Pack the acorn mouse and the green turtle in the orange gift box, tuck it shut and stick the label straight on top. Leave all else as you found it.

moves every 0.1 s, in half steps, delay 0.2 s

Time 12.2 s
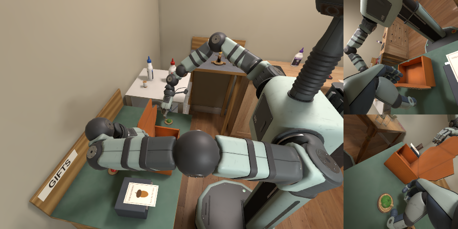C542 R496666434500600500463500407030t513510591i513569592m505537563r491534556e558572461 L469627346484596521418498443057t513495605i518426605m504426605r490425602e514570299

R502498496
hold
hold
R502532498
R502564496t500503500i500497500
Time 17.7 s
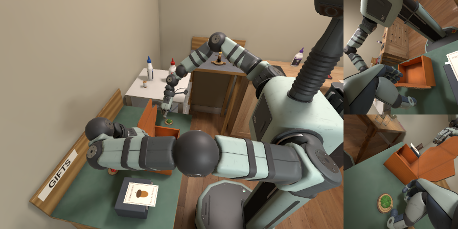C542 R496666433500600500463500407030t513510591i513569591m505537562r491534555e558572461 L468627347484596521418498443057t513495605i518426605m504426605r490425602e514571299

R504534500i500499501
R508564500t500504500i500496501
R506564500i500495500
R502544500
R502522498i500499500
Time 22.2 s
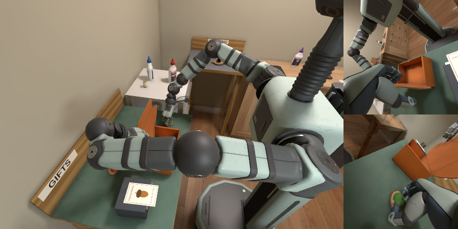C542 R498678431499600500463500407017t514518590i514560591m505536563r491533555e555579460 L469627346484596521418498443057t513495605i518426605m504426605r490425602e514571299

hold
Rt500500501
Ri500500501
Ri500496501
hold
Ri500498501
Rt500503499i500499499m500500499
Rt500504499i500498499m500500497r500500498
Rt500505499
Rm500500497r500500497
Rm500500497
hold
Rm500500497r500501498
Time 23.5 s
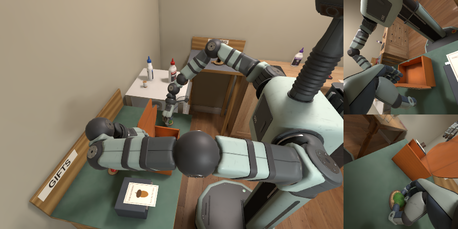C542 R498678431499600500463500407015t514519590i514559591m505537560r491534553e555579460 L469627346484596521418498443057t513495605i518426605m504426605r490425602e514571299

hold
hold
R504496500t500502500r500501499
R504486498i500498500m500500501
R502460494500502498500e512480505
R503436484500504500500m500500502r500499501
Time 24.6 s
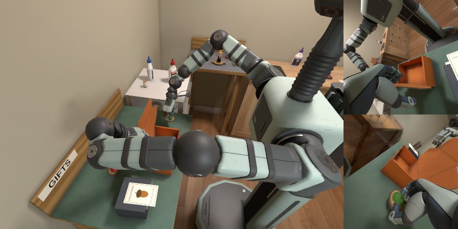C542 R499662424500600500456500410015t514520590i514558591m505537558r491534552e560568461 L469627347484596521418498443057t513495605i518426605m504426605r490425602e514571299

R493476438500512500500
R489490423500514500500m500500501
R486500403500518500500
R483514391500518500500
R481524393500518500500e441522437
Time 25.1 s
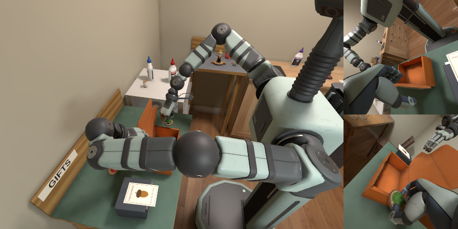C542 R497653404500600500444500417015t514520591i514558591m505537559r491534552e557560453 L468627347484596521418498443057t513495605i518426605m504426605r490425602e514571299

R480532397500518500500
R482534405500516502500
R487528421498512502500
R492526444498510502500
R495550468
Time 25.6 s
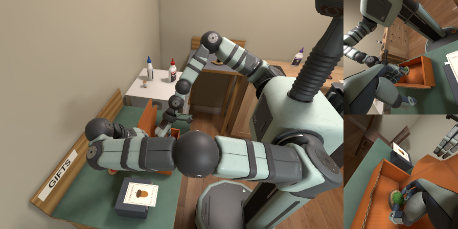C542 R491660376500600501431501428015t514520591i514558591m505537559r491534552e543565435 L468627346484596521418498443057t513495605i518426605m504426605r490425602e514571299

R499576486500502500500
R500572496
R502548500
R504524502
hold
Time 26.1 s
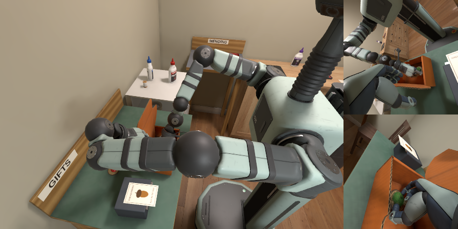C542 R490674367500600500427500431015t514520591i514558591m505537559r491534552e536576426 L468627346484596521418498443057t513495605i518426605m504426605r490425602e514571299

hold
hold
hold
hold
Rt500499500i500501500
hold
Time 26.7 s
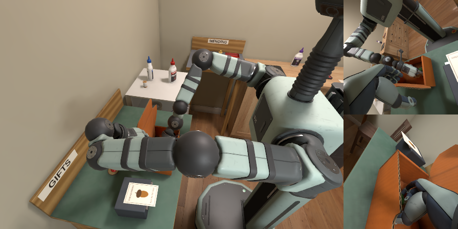C542 R490677367500600500428500431016t514519590i514559591m505537559r491534552e535578426 L468627346484596521418498443057t513495605i518426605m504426605r490425602e514571299

Rt500498500i500502500
hold
Rt499496500i499504500
Rt499492500i499508500m500500501r500500501
Rt497489500i498512500m500500502r500500502
Rt498490500i499511500m500500502
Ri499506500r500500502
Rt501499500i500499501m500500501
Rt501502500
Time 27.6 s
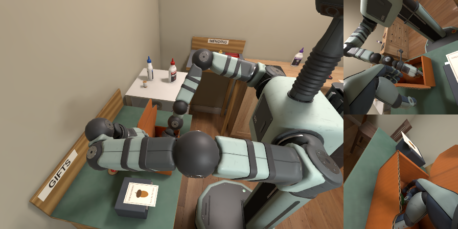C542 R490677367500600500428500431032t511508591i513571591m505536561r491534554e535578426 L468627346484596521418498443057t513495605i518426605m504426605r490425602e514571299

Rt501503499i500497500
R502492500t501502500
R502476500
R502454502
R502426502e518452511
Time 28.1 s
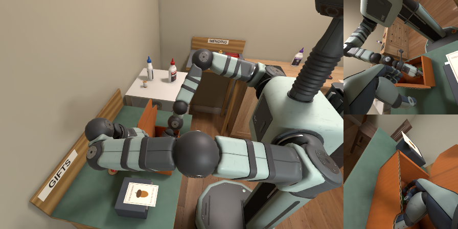C542 R490677367500600500428500431031t512509591i513570591m505536562r491534555e535578426 L468627346484596521418498443057t513495605i518426605m504426605r490425602e514571299

R502408502e523442513
R502408500e526442509
R504422500e524452507
R502454500
hold
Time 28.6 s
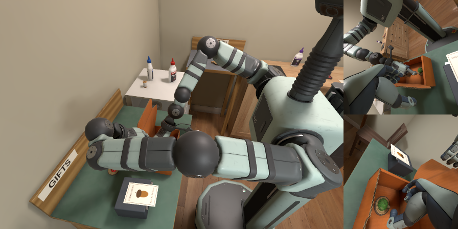C542 R490660367500600500427500431031t513509591i513569591m505536562r491534555e540565428 L468627346484596521418498443057t513495605i518426605m504426605r490425602e514571299

hold
R502500502
hold
Rt500499503i500502505m500500504r500499501
Rt501494509i501509511m499501517r500498512
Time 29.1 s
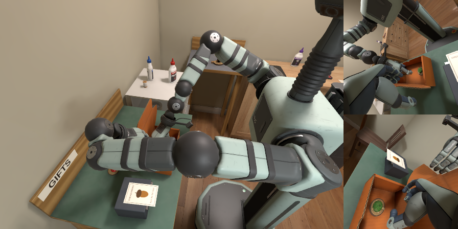C542 R490652367500600500427500431031t513509591i513569591m505536562r491534555e542561429 L468627346484596521418498443057t513495605i518426605m504426605r490425602e514571299

Rt502487512i502515512m498519535r499507532
Rt500483508i504513507m498547537r498538544
Rt500488504i504509502m499545524r498552533
Rt499494500i503504500m500534506r499543513
Rt499498500m500515500r500524500
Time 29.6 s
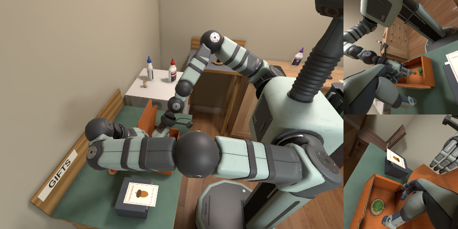C542 R490652367500600500427500431069t514494604i515586604m503566604r490553598e542561429 L468627346484596521418498443057t513495605i518426605m504426605r490425602e514571299

Rr500511498
R504498506t499502501i500495501m500497500r500500499
R513496531500502500500t500506501i500491501m500492500r500494500
R523494561500502502500t500509501i500489501m500490500r500490500
R530494583500502502500t500511500i500490500m500490499r500490500
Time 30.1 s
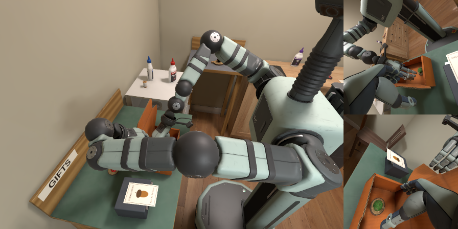C542 R490652368500600500427500431080t512491604i517586605m503586605r489586602e543561429 L468627346484596521418498443057t513495605i518426605m504426605r490425602e514571299

R536494596t500508500i500490500m500489500r500489500
R538494598498502500500t500505499i500495500m500495500r500495500
R536496598498502502500t500504499i500495500m500495500r500495500e557504579
R532498597500502502500t500502500m500497500e559510575
R528500597500502500500t500503500
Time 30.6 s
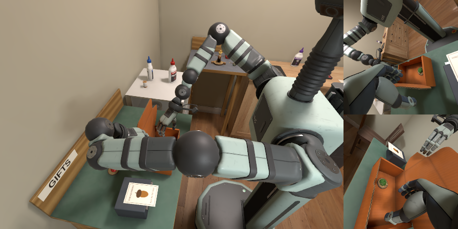C542 R498651391499600499426498433055t513504605i517571605m503572605r489572602e553558446 L468627346484596521418498443057t513495605i518426605m504426605r490425602e514571299

R518502599500504500500t500503500
R508504594t500503500
R497506576500502500500t500501500i500499500m500499500
R488508558500502502500
R473512559500502502500t500501500i500501500
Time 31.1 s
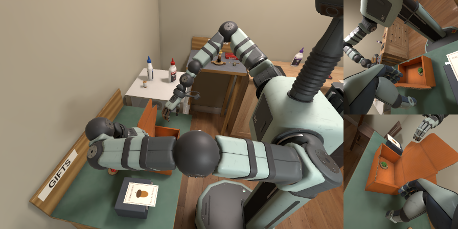C542 R502652415498600498425497434048t513508605i517569605m503569605r489570602e568561463 L469627347484596521418498443057t513495605i518426605m504426605r490425602e514571299

R457516568500504500500i500499500
R441520570500504500500
R429522565498502502500i500501500m500501500
R421520557498502502500
R420520551500504502500
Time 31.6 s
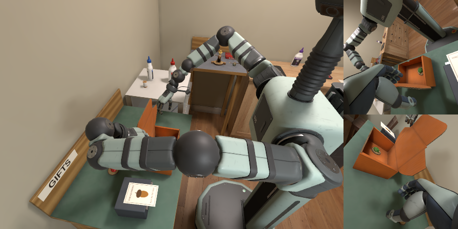C542 R490656435497600498423496436047t513509605i517568605m503569605r489570602e567566466 L469627346484596521418498443057t513495605i518426605m504426605r490425602e514571299

R424516541
R435514533500502502500
R461506518
R488500505
hold
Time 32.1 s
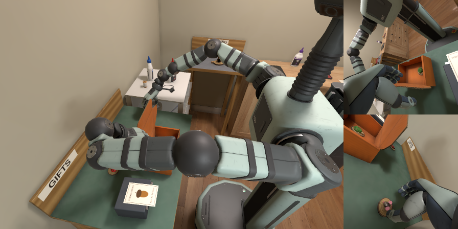C542 R471662446497600497422495438048t513509605i517569605m503569605r489570602e554579459 L468627346484596521418498443057t513495605i518426605m504426605r490425602e514571299

hold
hold
hold
R502530500t500503500i500497500m500497500r500496500
R504558498t500504500i500495500m500495500r500495500
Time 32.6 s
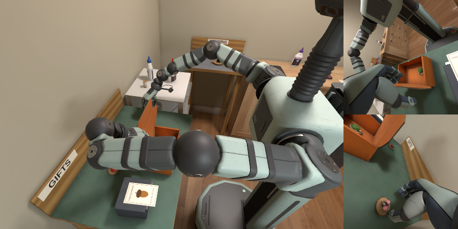C542 R470661447496600497422495438048t513509605i517569605m503569605r489570602e553580458 L469627346484596521418498443057t513495605i518426605m504426605r490425602e514571299

R504558498t500504500m500495500r500495500
R502540500t500504500i500496500m500496500r500496500
R502520498t500501500i501500500m500499500
Rt500505499i500497500m500499500
Rt500501500i500499500m500499500
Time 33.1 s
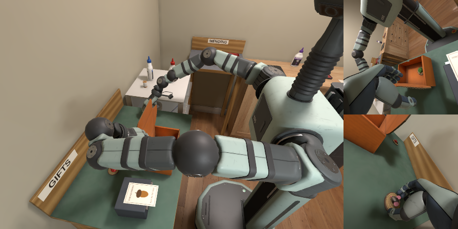C542 R470673447496600497422495438038t513513605i517564605m503564605r489564602e550588457 L468627347484596521418498443057t513495605i518426605m504426605r490425602e514571299

Rt500503500i500498500
Rt500501500
Rt500501500
hold
R504498498t500499500i500501500
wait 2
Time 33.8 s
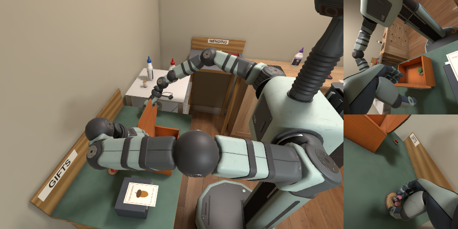C542 R470673447496600497422495438033t513517605i518562605m503563605r489563602e550589457 L468627347484596521418498443057t513495605i518426605m504426605r490425602e514571299

hold
Rt500504500i500496500m500497500r500496500
Rt500505500i500495500m500495500r500495500
Rt500505500i500495500m500495500r500494500
Rt500505500i500495500m500495500r500494500
Rt500504500i500495500m500495500r500494500
Rt500504500i500495500m500495500r500494500
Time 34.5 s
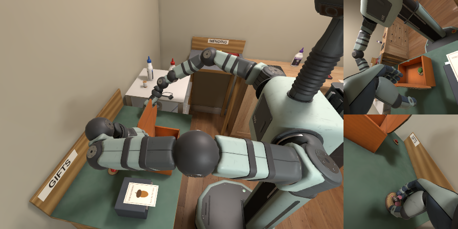C542 R470673447496600497422495438025t513520605i518558605m503558605r489558602e550589457 L468627346484596521418498443057t513495605i518426605m504426605r490425602e514571299

Rt500504500i500495500m500495500r500494500
Rt500505500i500495500m500495500r500494500
Rt500505500i500495500m500495500r500494500
Rt500503499i500498499m500499499r500497500
Rt500509497i500496498m500499498
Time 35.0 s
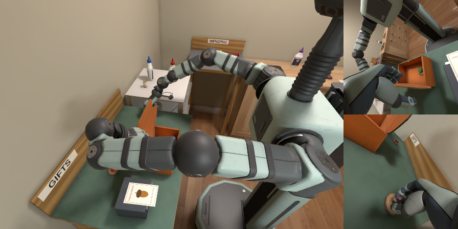C542 R470673447496600497422495438014t513525605i518552606m503552605r489550603e550589457 L468627346484596521418498443057t513495605i518426605m504426605r490425602e514571299

Rt501514495i499493497m500497498
Rt501515495i499492497
Rm500495498
R502486498t501513496i500491497
R502466498
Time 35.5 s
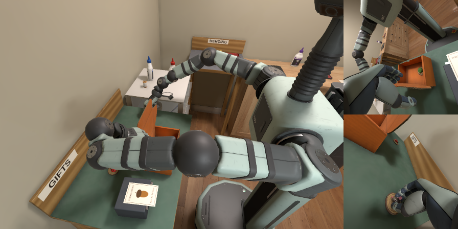C542 R470674447496600497422495438011t513528604i517551605m503551605r489546603e550589457 L468627347484596521418498443057t513495605i518426605m504426605r490425602e514571299

R520450489e519464515
R549444470500498500500
R574444453
R585452444500498500500
R585458436500496500500
